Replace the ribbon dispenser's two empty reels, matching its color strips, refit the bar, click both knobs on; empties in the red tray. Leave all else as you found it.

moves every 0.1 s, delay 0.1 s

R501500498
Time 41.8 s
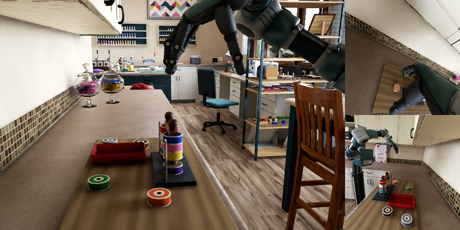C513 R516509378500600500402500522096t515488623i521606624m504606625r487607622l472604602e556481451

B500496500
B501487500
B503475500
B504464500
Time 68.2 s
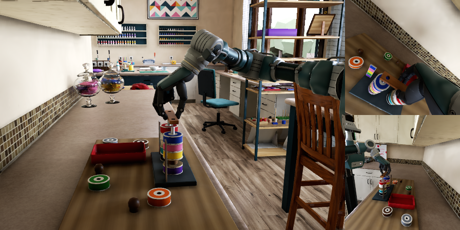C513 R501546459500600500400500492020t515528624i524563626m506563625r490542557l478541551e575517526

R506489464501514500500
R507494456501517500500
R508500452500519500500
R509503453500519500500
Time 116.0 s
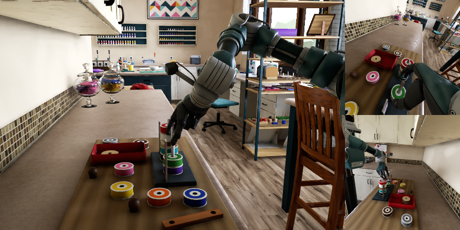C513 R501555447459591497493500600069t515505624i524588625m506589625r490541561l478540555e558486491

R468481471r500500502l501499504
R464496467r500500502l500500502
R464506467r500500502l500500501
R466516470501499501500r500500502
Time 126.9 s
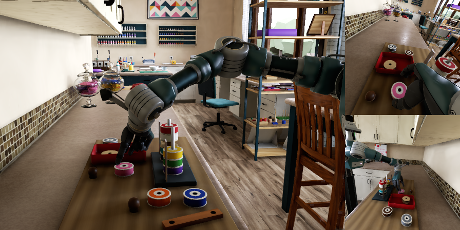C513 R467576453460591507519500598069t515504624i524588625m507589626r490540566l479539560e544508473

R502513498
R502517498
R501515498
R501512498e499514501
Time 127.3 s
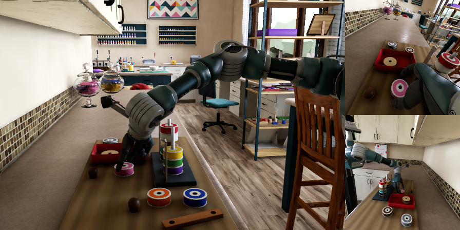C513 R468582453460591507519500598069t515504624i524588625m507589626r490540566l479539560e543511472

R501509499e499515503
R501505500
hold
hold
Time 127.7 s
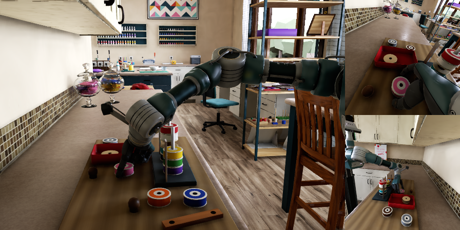C513 R468584453460591507519500598069t515504624i524588625m507589626r490540566l479539560e543515473

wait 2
Rt500505500i500495500m500495500
hold
Rt500505500m500495500
Rt500504500i500495500m500495500
Rt500504500i500495500m500495500
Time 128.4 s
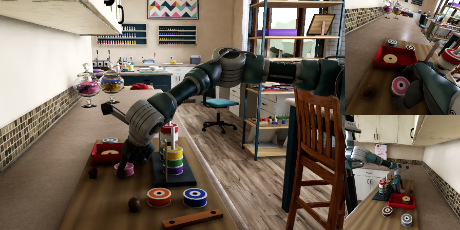C513 R467584453460591507519500598059t515509624i524583625m507583626r490540566l479539560e543515473

Rt500504500i500495500m500494500
Rt500504500i500495500m500494500
Rt500499500i500495500m500499500
Rt500501500i500499500m500499499
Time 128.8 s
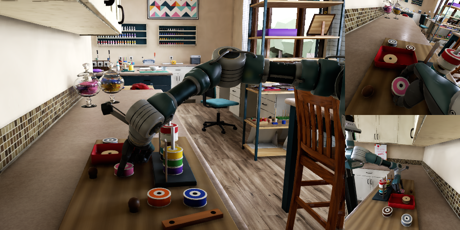C513 R467584453460591507519500598052t515511625i524577626m507578626r490540566l479539560e543515473

Rt500507500i500499500m500497499r500500499l500500499
Rt500512499i500497500m499495499r500500497l500500497
Rt500513499i500495499m499494499l501500497
R501496499r500500497
R501489499t501512499i499493499m500492499r500500497l501501497
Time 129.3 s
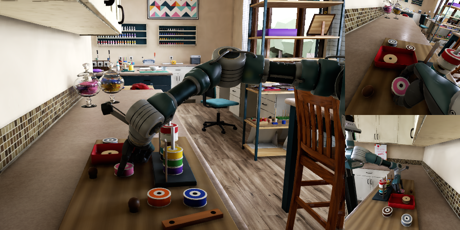C513 R467584453460591507519500598049t515513625i524577625m506578625r490540563l479539557e543514473

R501484499i499494499r500500497
R502485499t501513498r500500497l500500498
R502490499m500493498r500500497l500500498
R501495499
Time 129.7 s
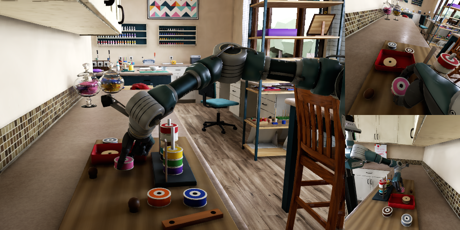C513 R468578453460591507519500598049t516513624i524577625m506577626r491540560l479539554e544511474

hold
Rt500513499r500501498l500501498
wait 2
R502490498500498500500r499501499l500501499
R504480498500497500500
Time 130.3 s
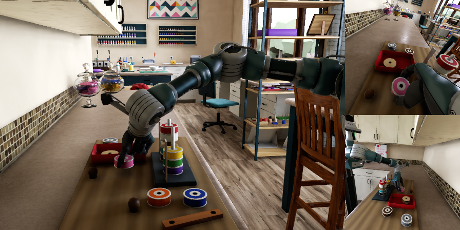C513 R468578453460591507518500598049t515513624i524576625m506577625r491540557l479541551e544510474

R510468498500496500500
R517462498500495500500r500502499
R523459497500494500500
R528461496500494500500
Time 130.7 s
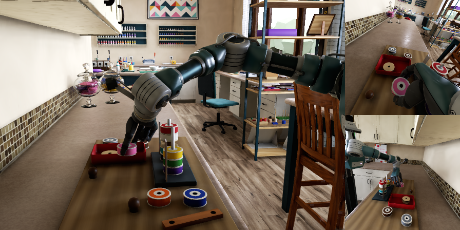C513 R472564452459591505511500599049t515513624i524576625m506577625r490542556l478541551e548499481

R532464495500494500500
R535466495500494500500
R538470494500494499500
R539474494500494499500
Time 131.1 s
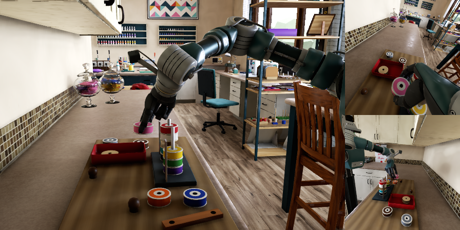C513 R486549451458591501502500600049t515513624i524576625m506577625r490543556l478541551e556488489

R537483494500495499500e517481513
R533492495500496499500e517478506
R522503496500496499500e511485502
R512509497e503497503
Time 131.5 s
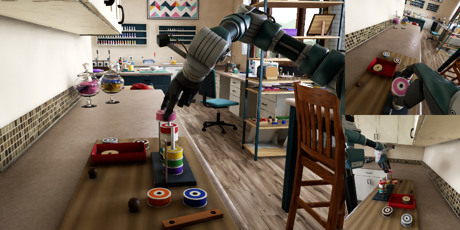C513 R501543449459591498494500600049t515513624i524576625m506577625r490543556l478541551e562480493

R504508498500499500500
R501503499
hold
hold
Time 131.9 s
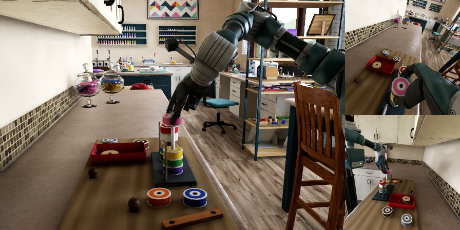C513 R502546449459591497493500600049t515513624i524576625m506577625r490543556l478541551e562481493

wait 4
R501500498
hold
hold
hold
R501504499
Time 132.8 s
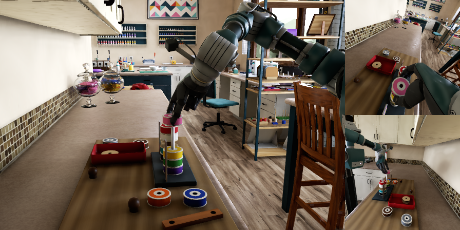C513 R502546449459591497493500600049t515513624i524576625m506577625r490543556l478541551e562481493

R501509499
R501512499
R501513498
R501518498
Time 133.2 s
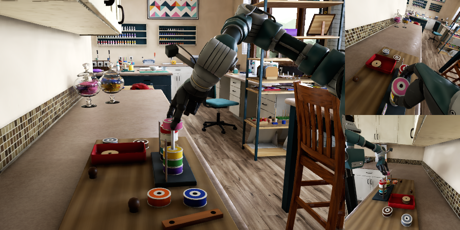C513 R502550449459591497493500600049t515513624i524576625m506577625r490543556l478541551e560483493

R501523499
R501526499
R501525499
R501520498
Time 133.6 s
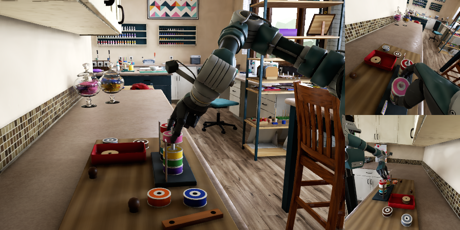C513 R502561449459591497493500600049t515513624i524576625m506577625r490543556l478541551e557488493

R501514499
R501506499
R501502499
hold
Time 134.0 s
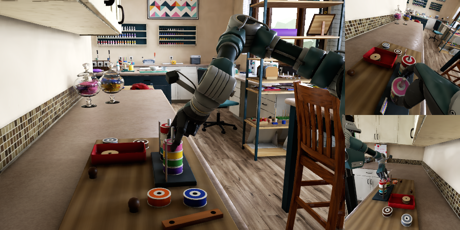C513 R502564449459591497493500600049t516513624i524576625m506577625r490543556l478541551e556490492

R500501499500500499500
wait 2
R501500498t499510499i499496500m500495499
R501499498t500503500i500499500m500498500
R500498499t500499500i500501500m500501500
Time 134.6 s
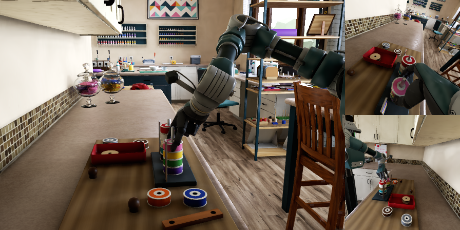C513 R502564449459591497493500600050t515512624i523577625m506577625r490543556l478541551e556490492

R500496499t500499500i500501500m500501500
R501488498t500498500i500502500m500502500
R501477498t500498500i500502500m500502500
R502464495t500495500i500507500m500507500r500499502l500499501
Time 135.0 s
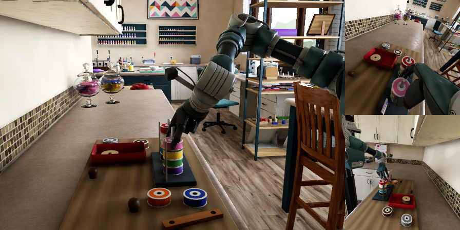C513 R502559449460591497493500600054t515510625i524579625m506579625r490543556l478541551e558488493

R504458491t500493500i500510500m500510500r500497503l501497503
R507463481t500496500m500508500r500499505l500498505e507480488
R510475472r500499504
R512494463r500500506l500500502
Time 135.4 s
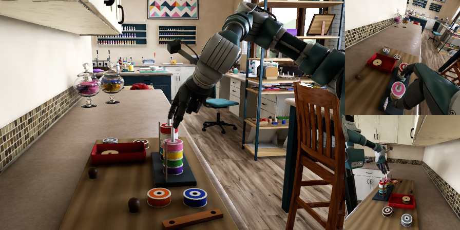C513 R505545442460591497493500600069t515505625i524588625m506589625r490541561l478539555e560480488

R514512459l500501503
R515526460
R515533463r500500502l500501503
R514537465
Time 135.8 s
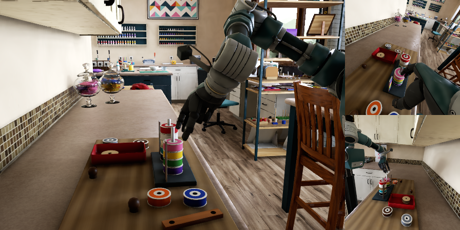C513 R511554426459591497493500600069t515505624i524588625m506589625r490540565l478540558e553483474

R512538468l501500501e481527470
R511538472500499500500l501499501e480539479
R509535477e481546486
R506528485e486542492
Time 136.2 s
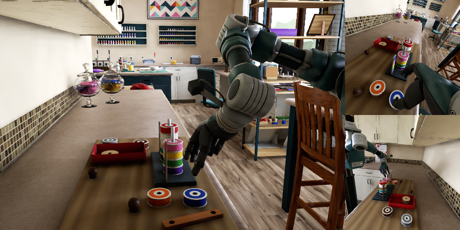C513 R515569414460591497492500600069t515505624i524588625m506589625r490540566l479539560e545498464

R504520491e491532497
R503510496e495520500
Re498508501
R501500500
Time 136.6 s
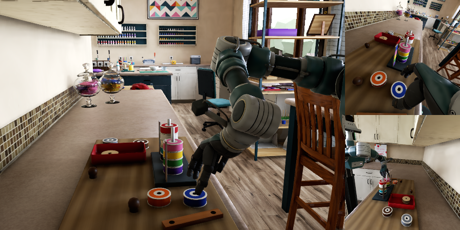C513 R516575411459591497492500600069t515505624i524588625m506589625r490540566l479539560e543507463

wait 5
R501499500
hold
hold
hold
R501507500e498512501
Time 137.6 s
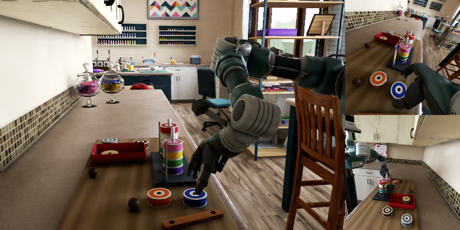C513 R516575412459591497492500600069t515505624i524588625m506589625r490540566l479539560e543507464

R501514499e497522503
R501517499e496529503
R501515500e497529503
R501513500e499522503
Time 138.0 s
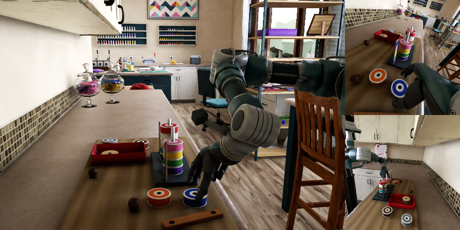C513 R516581412460591497492500600069t515505624i524588625m506589625r490540566l479539560e542518465

R501511499e499517502
R501505499e500509501
Re499503500
hold
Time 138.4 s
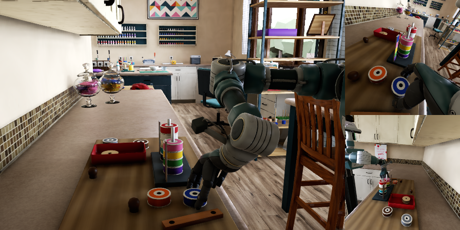C513 R516584412459591497492500600069t515505624i524588625m506589625r490540566l479539560e541522465

hold
hold
hold
Rt500502500i500497500m500497500
Rt500505500i500495500m500495500
